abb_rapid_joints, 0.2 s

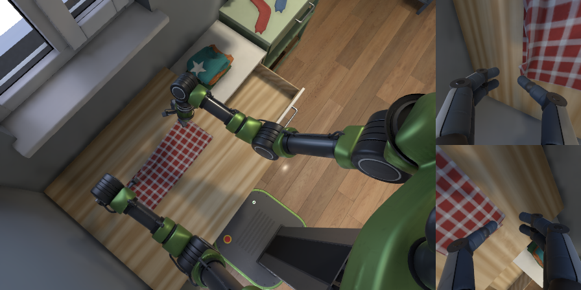R joints -6 28 73 19 -109 37, 668 -139 869, 42 -3 -91, 78 -50 37, 36, tips 0 -27 145, 12 26 147, -12 26 147. L joints 2 21 82 -7 -110 -12, 651 252 861, 52 0 -85, -84 16 -52, 30, tips 0 24 146, 12 -23 147, -12 -23 147. Torso joints 646. Base. Camera 285 133 1918, 15 -24 -96, -79 -61 3
T_ROB_R: MoveAbsJ [-5.6,27.6,73.3,19.2,-109.2,37.0], vmax, fine, tool0;
T_ROB_R: g_MoveTo 36.3;
T_ROB_R: Set_thumb [0.0,-27.5,145.4];
T_ROB_R: Set_index [11.5,26.2,146.9];
T_ROB_R: Set_middle [-11.5,25.7,146.6];
T_ROB_L: MoveAbsJ [2.2,20.9,82.0,-6.6,-110.4,-11.5], vmax, fine, tool0;
T_ROB_L: g_MoveTo 30.4;
T_ROB_L: Set_thumb [0.0,24.3,145.7];
T_ROB_L: Set_index [11.5,-23.3,147.1];
T_ROB_L: Set_middle [-11.5,-23.1,147.1];
Set_torso [645.5];
Set_base [0.0,0.0,0.0];

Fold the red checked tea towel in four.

T_ROB_R: MoveAbsJ [-4.6,28.6,70.9,24.3,-107.0,44.7], vmax, fine, tool0;
T_ROB_R: g_MoveTo 36.5;
T_ROB_R: Set_thumb [0.0,-27.6,145.4];
T_ROB_R: Set_index [11.5,26.4,146.8];
T_ROB_R: Set_middle [-11.5,25.2,147.2];
T_ROB_L: MoveAbsJ [2.0,21.1,81.1,-6.5,-110.4,-10.7], vmax, fine, tool0;
T_ROB_L: Set_thumb [0.0,24.7,145.0];
T_ROB_L: Set_index [11.5,-22.8,147.4];
T_ROB_L: Set_middle [-11.5,-23.0,147.2];
Set_base [-0.2,0.0,0.0];
